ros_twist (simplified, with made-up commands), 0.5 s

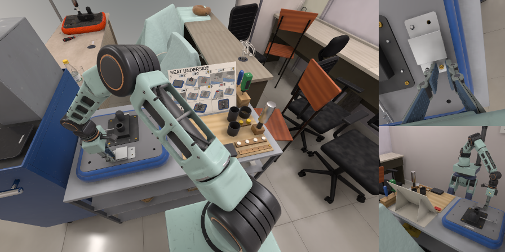R 426 401 92, 1 -2 -100, -100 -1 -1, 19. Base. Camera -6 118 773, 61 -14 -78, -23 -97 0

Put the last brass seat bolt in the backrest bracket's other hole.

twist: {linear: {x: -0.014, y: -0.142, z: 0.058}, angular: {x: 0.00, y: 0.00, z: -0.38}}
gripper: {position: 0.020}
cmd_vel: {linear: {x: 0.000, y: 0.000}, angular: {z: 0.000}}
